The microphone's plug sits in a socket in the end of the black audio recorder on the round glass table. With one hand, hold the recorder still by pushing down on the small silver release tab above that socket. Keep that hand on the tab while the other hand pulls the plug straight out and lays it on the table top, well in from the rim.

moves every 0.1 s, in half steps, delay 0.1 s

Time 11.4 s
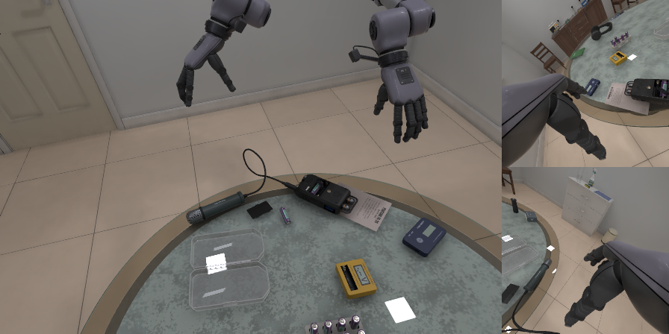C544 R463604428509598483407503464096t515488623i526605624m505606625r484606622l460602603e478576525 L573626412500600500478500598096t515512623i526395624m505394625r484394622l460398603e581562516

hold
Lt507496501i500497499m500499500
Lt537474501i501491496m500491499r500496499
Lt557444487i503475486m500478495r499486495l499495497
Lt548419466i504468477m500462483r497472485l498490493
Lt508414454i503472476m500466480r497470480l496484486
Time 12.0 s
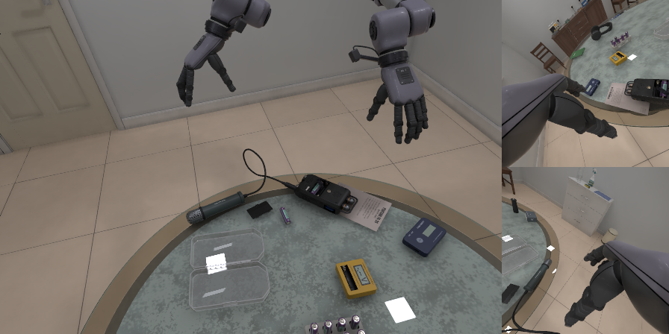C544 R463604428509598483407503464096t515488623i526605624m505606625r484606622l460602603e478576525 L573626412500600500478500598080t567472618i528378616m505376622r483383618l460395601e581562516

Lt484442466i502486486m500480484l496484484
Li500496496m500492492r499491492l498493493
Li500501501m500499499l499497497
Lt495506506i497525519m500521515r501511509l500501501
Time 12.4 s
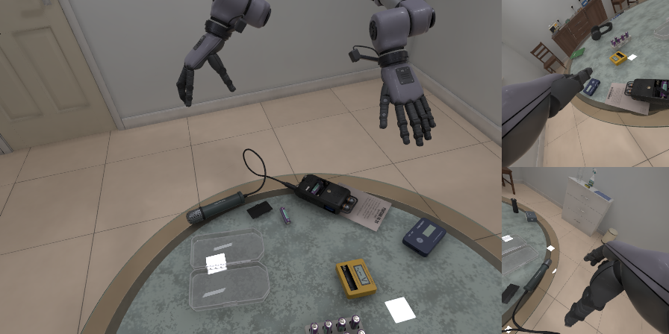C544 R463604428509598483407503464096t515488623i526605624m505606625r484606622l460602603e478576525 L573626412500600500478500598031t562400576i530360601m505348603r480357600l456381589e581562516

Lt492521512i494559528m500575519r505551522l505524513
Lt482535511i492579519m500600483r508590499l514564508
Lt470543501i494563503m500575454r507583458l515573478
Lt472534494i497534496m500530456r503545447l509549457
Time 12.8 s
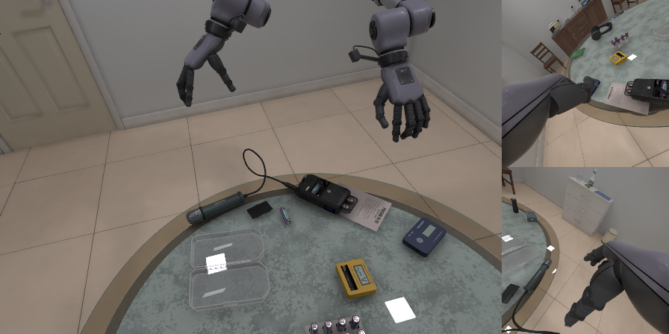C544 R463604428509598483407503464096t515488623i526605624m505606625r484606622l460602603e478576525 L573626412500600500478500598000t546426588i522431629m505443606r487436612l467431603e581562516

Lt481521493m500505481l503516465
Lt492507496i500503499m500501495
Lt496502497i500504499
Rm500498500 Lt498502498r500500499
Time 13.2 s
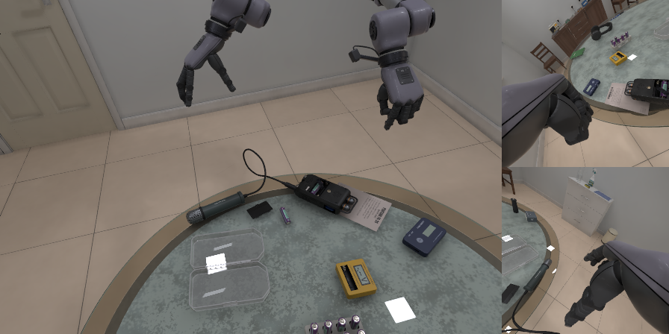C544 R463604428509598483407503464096t515488623i526605624m505606625r484606622l460602603e478576525 L573626412500600500478500598000t523454582i520452625m505457575r489460567l473462560e581562516

Rm500481499r501490501l500498501
Rm500456485r504458494l505476507
Rm500446462r505438467l511447495
Ri500499500m500461457r503452447l512441467
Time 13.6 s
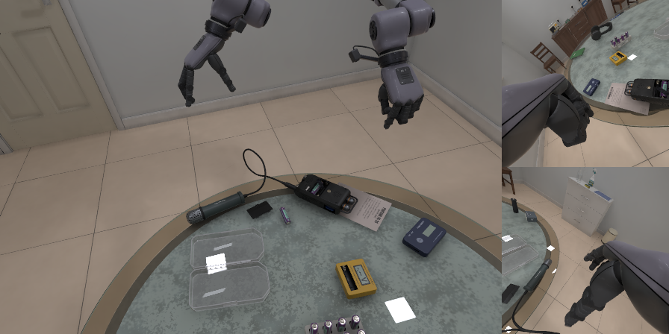C544 R463604428509598483407503464085t515488623i526605624m505570616r487574619l464585609e478576525 L573626412500600500478500598000t521456580i520453625m505457575r489460566l473462560e581562516

Rm500484471r501481459l507465454
Rr500497479l501492468
Ri500501500m500499494r500500492l499502486
Rm500500495r500500496l500501494
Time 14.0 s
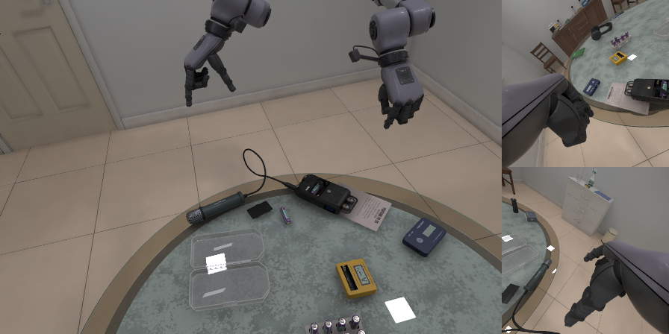C544 R463604428509598483407503464071t515488623i526604624m505543578r489540569l473537564e478576525 L573626412500600500478500598000t521456580i520453625m505457575r489460566l473462560e581562516

B502497500
B509489500
B518478500
B526467500
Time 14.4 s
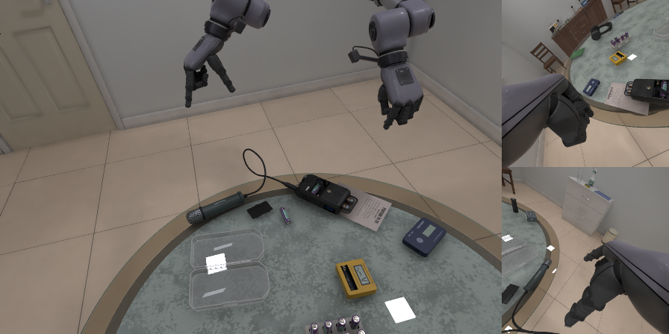C544 R462605426509598483407503464071t515488623i526605625m505543574r489540566l473538560e474576521 L571626410500600500478500598000t521456580i520453625m505457575r489460566l473462560e578562512

B532459499
B536454499
B539451500
B537453500
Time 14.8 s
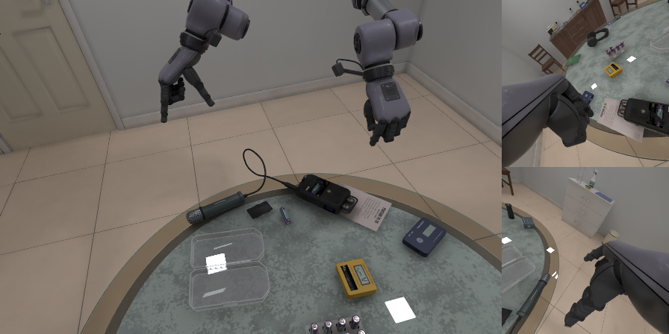C544 R446604408509598483407502464071t515488623i526605625m505543574r489540566l473538560e459576502 L556626392500600500478500598000t521456580i520453625m505457575r489460566l473462560e562562493

B535456500
B531462499
B524470499
B516480500
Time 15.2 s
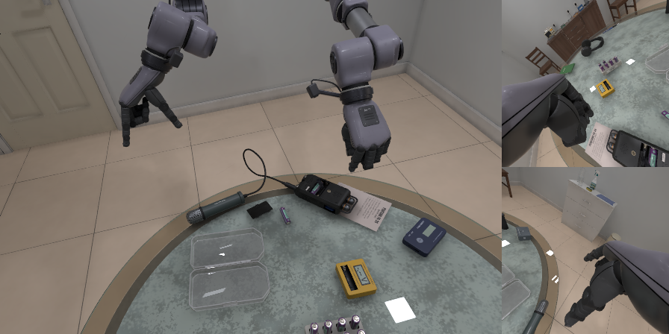C544 R431604389509598483407502465071t515488623i526605625m505543574r489540566l473538560e445576485 L540625373500600500478500598000t521456580i520453625m505457575r489460566l473462560e549562476

B507491500
hold
hold
hold
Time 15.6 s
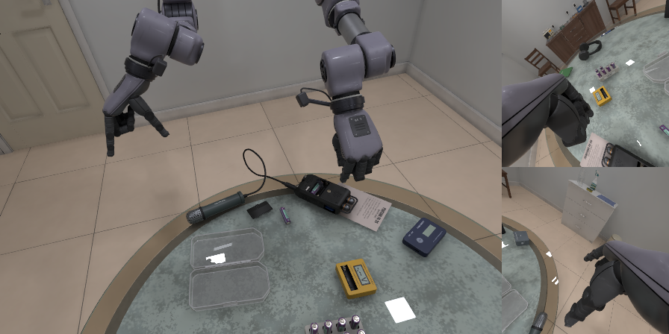C544 R429604386509598483407503465071t515488623i526605625m505543574r489540566l473538560e443576483 L538626370500600500478500598000t521456580i520453625m505457575r489460566l473462560e547562474

hold
hold
hold
R507500499500488500500t500503501i500497501 L523508496496492498500
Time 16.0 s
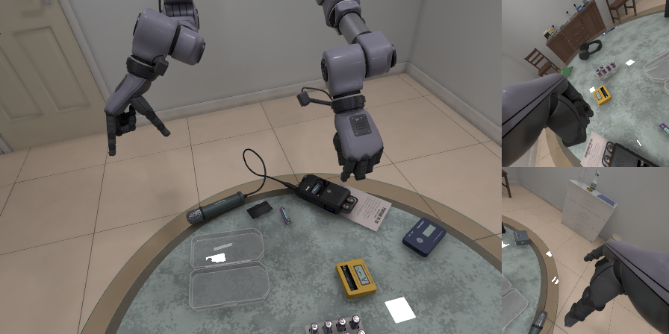C544 R429604386509598483407503465071t515488623i526605625m505543574r489540566l473538560e443576483 L538626370500600500478500598000t521456580i520453625m505457575r489460566l473462560e547562474

R517498499503476500500t500506501i499494501 L549516490492484496500
R531498503506460500500t500509501i499491501 L580526490484474493500
R540498500504446502500t500510500i499491500 L603532492477466491500
R545500504504436502500t500510500i499491500 L613534504468464487500
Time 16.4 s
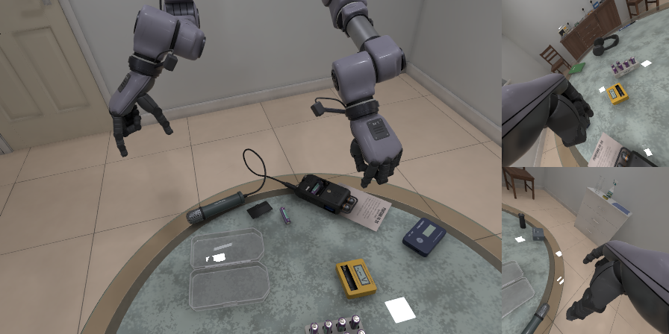C544 R435604386512599489420503440056t515498624i525595626m505543574r489540566l473538560e443577486 L554631367505599489461512591000t521456580i520453625m505457575r489460566l473462560e552563474

R552498506503428503500t500510500i499490500 L618532513460464484500
R555496506500426503500t500510500i499490500 L607524525457470484500
R556498505498426504500t500511500i499490500 L596518536455474483500
R558498506497426505500t500511500i499490500 L583510545457480484500
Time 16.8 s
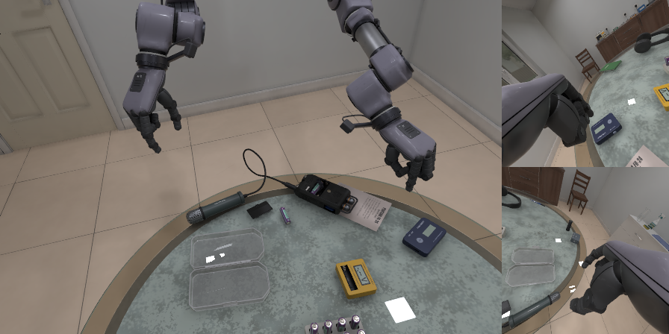C544 R446603388513599497463502407037t515511624i524582626m505543574r489540566l473538560e443577491 L578636371521591463445542572000t521456580i520453625m505457575r489460566l473462560e556568483

R559500508494426505500t500510500i499489500 L570502548459488482500
R559502511491426505500t500508500i499489500 L558496550460496484500
R556500510490428506500t500508500i500494500 L541492552463506487500
R557500512487428506500t500503500 L521488550468516487500
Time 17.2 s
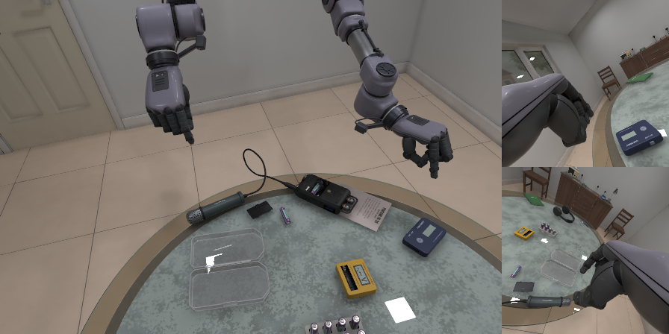C544 R458604390508600497516496401019t515522624i522569626m505543574r489540566l473538560e443577493 L591635381531574440449566555000t521456580i520453625m505457575r489460566l473462560e554573493

R557502512485430504500t501509498i499487497m500500499r500500499l500500499 L502486543474524491500
R558502513484430503500t500499500i500498500m500500501r500500499l500499500 L477484538481534493500
R557502515483430504500t499501500m500500501r500500501l500500501 L456482532486540493500
R555502516480430504500r500500501l500500501 L437482527490546495500
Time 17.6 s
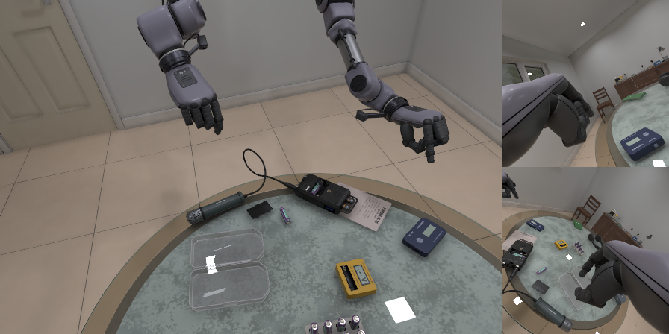C544 R471604393507599489564487424014t515525624i522565626m505543574r489540566l473537560e443577493 L587631389519563425466576556000t521456580i520453625m505457575r489460566l473462560e551575503

R555504516477430501500 L422480522493550498500
R553504516476432499500l500500499 L411478518496554498500
R551504517473432499500 L399474517500558497500
R552506519472434498500 L394474517504560499500
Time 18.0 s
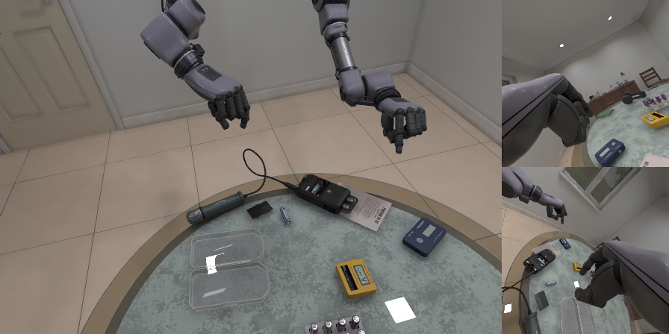C544 R482605396515596476592478468014t515526624i522567626m505543575r489540566l473537559e443577491 L568627392491562422491577563000t521456580i520453625m505457575r489460566l473462560e551577510

R551506520471432496500 L389472515507562499500
R548506520468432493500 L385470513512564498500
R544506518467436492500 L384470512514562498500
R540506519468440490500 L387468512519558497500
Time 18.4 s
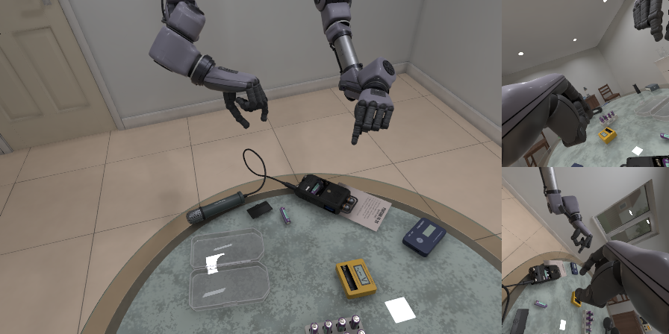C544 R494606400533587465594473522014t515526624i522567626m505543575r489540566l473537559e444577487 L542621396461569439522571567000t521456580i520453625m505457575r489460566l473462560e553577511

R535506517473446489500 L397470511521554498500
R530506514475452489500 L410472508520546496500
R523504512479462491500 L427476507517536496500
R516502510486472493500 L447482506513526497500
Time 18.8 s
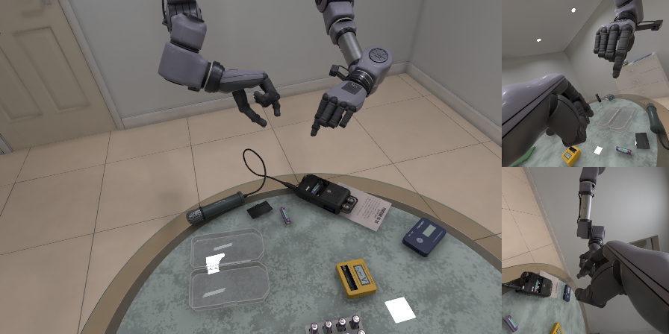C544 R501606403552577463578475558014t515526624i522567626m505543575r489540566l473537559e446576483 L523616398448578465545560566000t521456580i520453625m505457575r489460566l473462560e552576505

R511502507490482495500 L465486506510518497500
L481490503507510499500
R501502502500496500500 L493496501
hold
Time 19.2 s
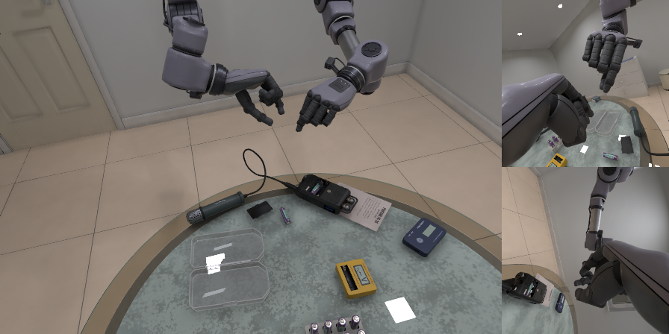C544 R503606404557574465572476565014t515526624i522567626m505543575r489540566l473537559e447576481 L518614399447580473551556565000t521456580i520453625m505457575r489460566l473462560e551575503

R500500500500500500500
L500500500
R500508500e500508500 L500508500e500508500
R500520500e500520500 L500518500e500520500
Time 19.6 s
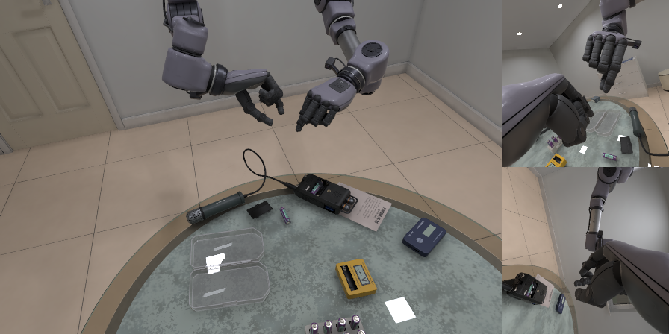C544 R503607404557574465572476565014t515526624i522567626m505543575r489540566l473537559e447577481 L518615399447580473551556565000t521456580i520453625m505457575r489460566l473462560e551576502

R500532500e500534500 L500532500e500534500
R500542500e500540500 L500544500e500540500
R500552500e500542500 L500554500e500542497
R500552500e501542502 L500550500e500540497
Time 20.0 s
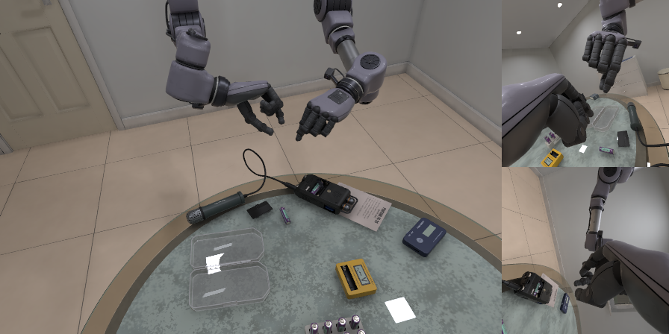C544 R503616404557574465572476565014t515526624i522567626m505543575r489540566l473537559e447585481 L518624399447580473551556565000t521456580i520453625m505457575r489460566l473462560e551584502

R500546500e500542500 L500544500e500542500
R500540500e500542500 L500540500e500542500
R500540500e500542500 L500540500e500542500
R500540500e500542500 L500540500e500542500
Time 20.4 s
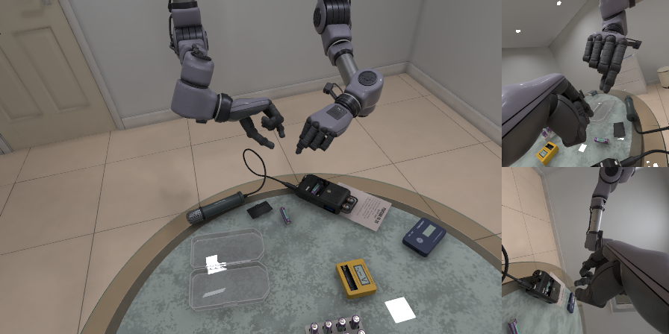C544 R503626404557574465572476565014t515526624i522567626m505543575r489540566l473537559e447594481 L518633399447580473551556565000t521456580i520453625m505457575r489460566l473462560e551593502

R500542500e500542500 L500544500e500542500
R500540500e500542500 L500542500e500542500
R500540500e500542500 L500540500e500542500
R500542500e500542500 L500542500e500542500
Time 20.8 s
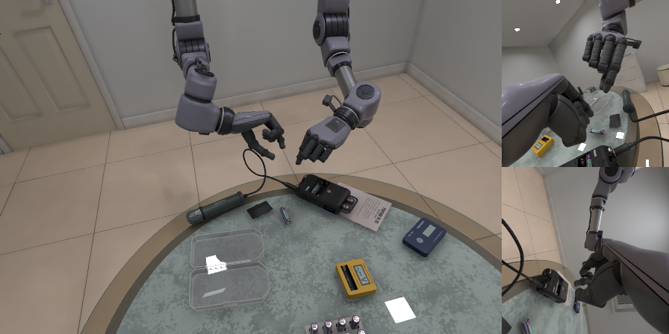C544 R503635404557574465572476565014t515526624i522567626m505543575r489540566l473537559e447603481 L518642399447580473551556565000t521456580i520453625m505457575r489460566l473462560e551602502

R500540500e500542500 L500540500e500542500
R500532500e498542501 L500530500e500542503
R500518500e498530501 L500518500e500532503
hold
